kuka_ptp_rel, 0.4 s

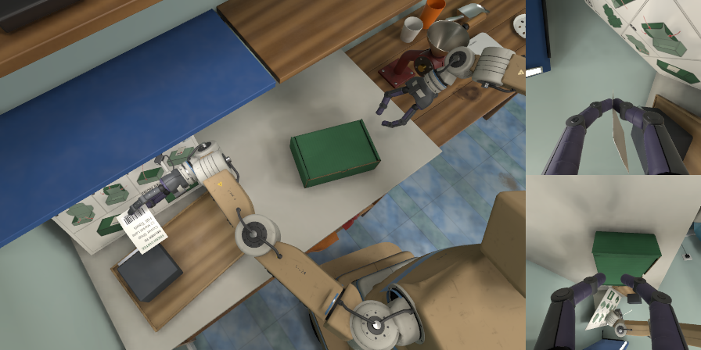R joints 122 16 -124 70 -24 48 -1, 519 -41 991, 3 64 -77, -100 5 0, 21, tips 0 -19 146, 0 19 146. L joints 87 35 -73 30 -44 -105 145, 469 694 1027, -29 95 -7, 20 -1 -98, 0, tips 0 5 145, 0 -6 146. Torso joints 398. Base. Camera 126 478 1874, 36 -13 -93, -34 -94 0

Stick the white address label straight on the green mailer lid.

R: PTP_REL {A1 0.06, A2 -0.03, A3 0.04, A4 0.10, A5 -0.03, A6 -0.09, A7 0.06}
R: GRIP(22.0)
L: PTP_REL {A1 2.04, A2 -8.44, A3 -11.54, A4 0.34, A5 6.52, A6 2.81, A7 -6.16}
L: GRIP(0.1)
